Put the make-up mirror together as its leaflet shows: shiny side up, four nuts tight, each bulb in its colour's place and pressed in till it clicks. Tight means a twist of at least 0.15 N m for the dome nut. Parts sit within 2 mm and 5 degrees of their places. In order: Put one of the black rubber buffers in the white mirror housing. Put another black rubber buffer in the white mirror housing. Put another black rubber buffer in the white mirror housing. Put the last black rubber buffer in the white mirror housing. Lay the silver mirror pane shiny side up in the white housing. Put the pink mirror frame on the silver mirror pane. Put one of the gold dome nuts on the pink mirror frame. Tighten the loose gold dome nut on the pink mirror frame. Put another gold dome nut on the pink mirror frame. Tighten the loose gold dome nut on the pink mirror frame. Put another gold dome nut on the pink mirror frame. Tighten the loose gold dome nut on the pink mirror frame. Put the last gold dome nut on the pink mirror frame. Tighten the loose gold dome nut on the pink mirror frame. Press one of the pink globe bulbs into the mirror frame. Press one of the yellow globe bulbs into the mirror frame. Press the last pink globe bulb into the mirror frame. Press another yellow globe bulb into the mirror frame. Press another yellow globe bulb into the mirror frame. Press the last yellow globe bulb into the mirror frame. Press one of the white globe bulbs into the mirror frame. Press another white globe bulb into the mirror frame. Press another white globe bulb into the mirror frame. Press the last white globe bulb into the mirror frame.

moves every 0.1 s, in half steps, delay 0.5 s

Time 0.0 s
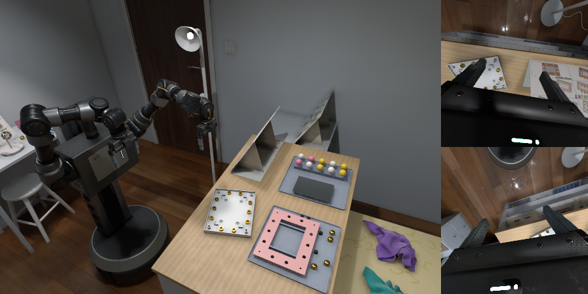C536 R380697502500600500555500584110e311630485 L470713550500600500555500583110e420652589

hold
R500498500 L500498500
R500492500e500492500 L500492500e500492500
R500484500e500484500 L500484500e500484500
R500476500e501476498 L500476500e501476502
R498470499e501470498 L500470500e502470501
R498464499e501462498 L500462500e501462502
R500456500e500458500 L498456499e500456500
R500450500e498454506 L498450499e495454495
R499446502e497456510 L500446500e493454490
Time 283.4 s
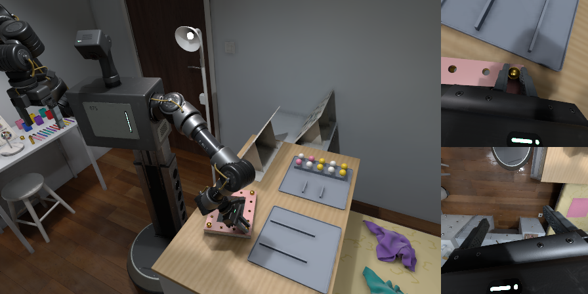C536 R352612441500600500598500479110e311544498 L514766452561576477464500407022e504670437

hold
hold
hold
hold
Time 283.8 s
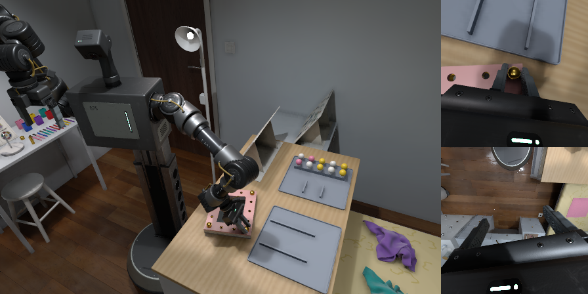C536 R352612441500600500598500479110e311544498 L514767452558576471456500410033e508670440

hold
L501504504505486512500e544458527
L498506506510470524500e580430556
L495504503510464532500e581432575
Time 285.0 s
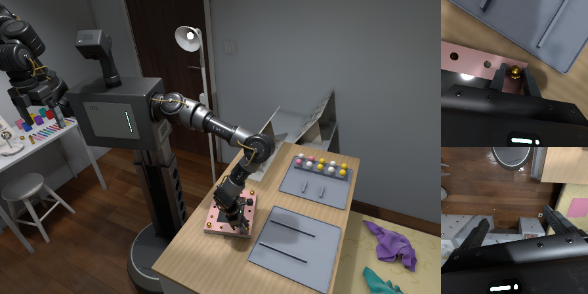C536 R352612441500600500598500479110e311545498 L513768453537593497490500400032e528654460

L500500500493466531500
L499500502495480519500
L500500500498492508500
hold
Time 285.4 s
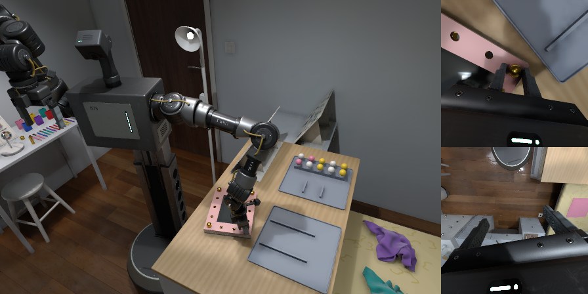C536 R352612441500600500598500479110e311545498 L512769453515599502516500401032e533647469

L500500500
hold
hold
L498500501500494500500
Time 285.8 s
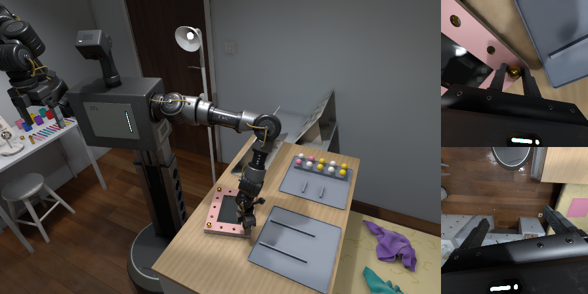C536 R352612441500600500598500479110e311545498 L512769453500600500532500405032e535644474

L498500501500456500500
L498500499500416500500
L500500500500396500500
L501500498500394500500
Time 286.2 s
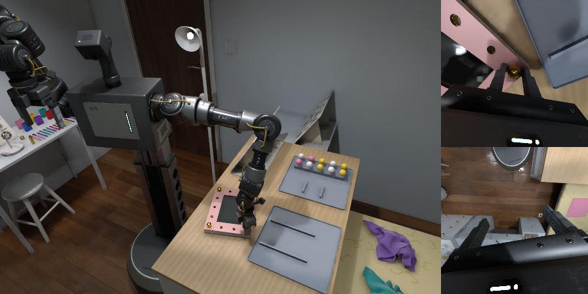C536 R352612441500600500598500479110e311545498 L512769453500600500532500405032e535644474

L500500500500392500500
L500498500500392500500
L499498502500390500500
L500500500500398500500
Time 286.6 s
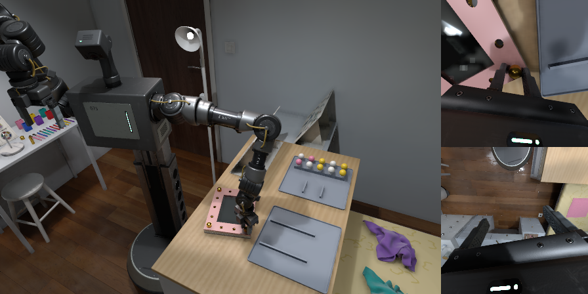C536 R352612441500600500598500479110e311545498 L512769453500600500566500425032e535645474

L500500500500434500500
hold
hold
hold
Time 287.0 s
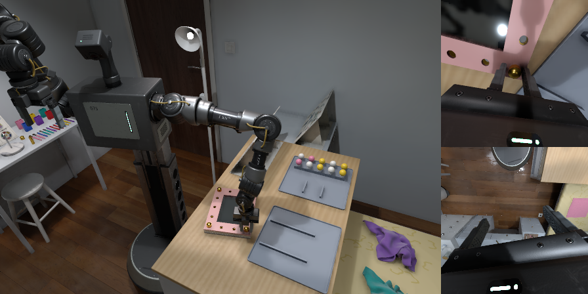C536 R352612441500600500598500479110e311545498 L512769453500600500600500503032e535645474

L498500499500500500480
hold
hold
hold
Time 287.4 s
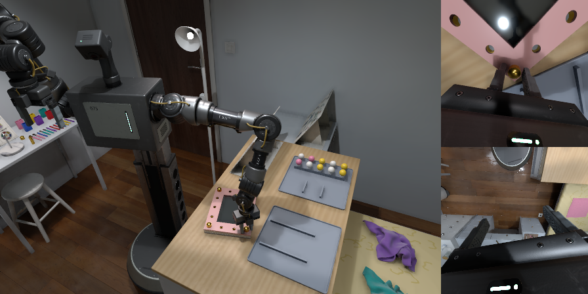C536 R352612441500600500598500479110e311545498 L512769453500600500595500532032e535645475

hold
hold
hold
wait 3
L500500500500546500500
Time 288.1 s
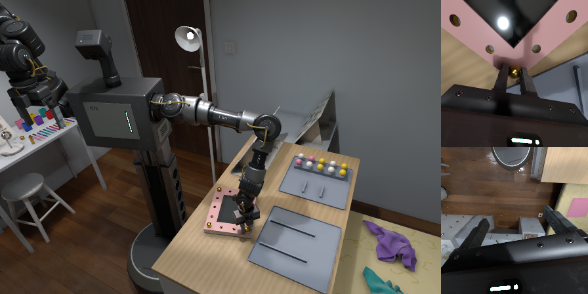C536 R352612441500600500598500479110e311545498 L512769453500600500595500532023e535645474

L500500500500592500500
L498500499500614500500
L498500499500614500500
L498500499500614500500
L498498499500614500500
L498498499500614500500
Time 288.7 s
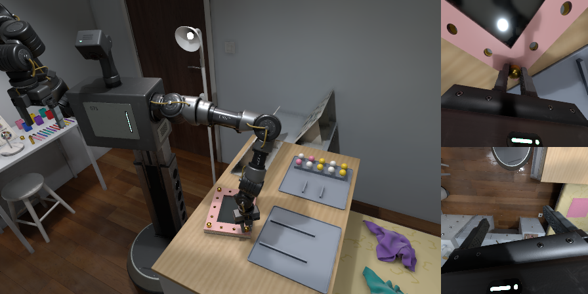C536 R352612441500600500598500479110e311545498 L512769453500600500600500501022e535645474

L498498499500616500500e500496492
L498498499500616500500
L498498499500616500500
L498498499500616500500
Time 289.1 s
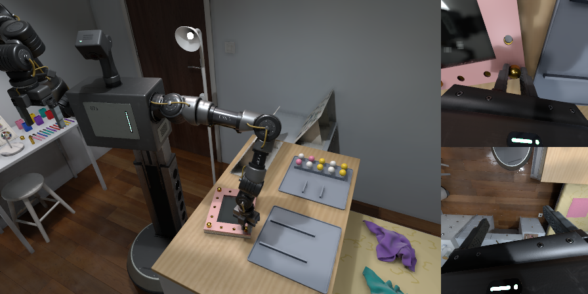C536 R352612441500600500598500479110e311545498 L512769453500600500568500427022e535645475

L498498501500616500500
L498498501500614500500
L498498501500614500500
L498498501500614500500
